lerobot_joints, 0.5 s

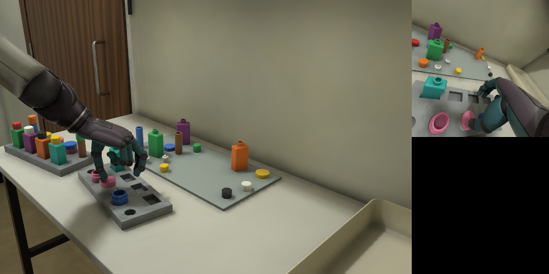R joints -63 11 -45 127 -57 34 105, 452 39 65, 9 -6 -99, 78 -62 11, 54, tips 15 10 125, 24 79 125, 6 79 125, -10 40 66, -22 39 60. Torso joints 631. Base. Camera 32 -572 430, 70 61 -37, 66 -75 1
{"j1.pos": -63.4, "j2.pos": 11.2, "j3.pos": -44.9, "j4.pos": 127.1, "j5.pos": -57.3, "j6.pos": 33.9, "j7.pos": 105.2, "grip.pos": 56, "thumb_x.pos": 15.4, "thumb_y.pos": 10.2, "thumb_z.pos": 125.1, "index_x.pos": 23.6, "index_y.pos": 79.4, "index_z.pos": 125.5, "middle_x.pos": 6.0, "middle_y.pos": 79.3, "middle_z.pos": 125.2, "ring_x.pos": -10.2, "ring_y.pos": 40.2, "ring_z.pos": 66.0, "little_x.pos": -21.6, "little_y.pos": 38.6, "little_z.pos": 59.8, "t1.pos": 631.2, "forward.pos": 0.0, "left.pos": 0.0, "turn_left.pos": 0.0}

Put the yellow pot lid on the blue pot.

{"j1.pos": -51.8, "j2.pos": 16.2, "j3.pos": -43.7, "j4.pos": 117.2, "j5.pos": -46.9, "j6.pos": 30.0, "j7.pos": 88.5, "grip.pos": 53, "thumb_x.pos": 15.5, "thumb_y.pos": 13.4, "thumb_z.pos": 124.4, "index_x.pos": 23.5, "index_y.pos": 79.7, "index_z.pos": 125.9, "middle_x.pos": 6.0, "middle_y.pos": 79.5, "middle_z.pos": 125.2, "ring_x.pos": -10.3, "ring_y.pos": 40.2, "ring_z.pos": 65.9, "little_x.pos": -21.4, "little_y.pos": 38.6, "little_z.pos": 59.9, "t1.pos": 631.7, "forward.pos": -0.1, "left.pos": 0.2, "turn_left.pos": 0.0}
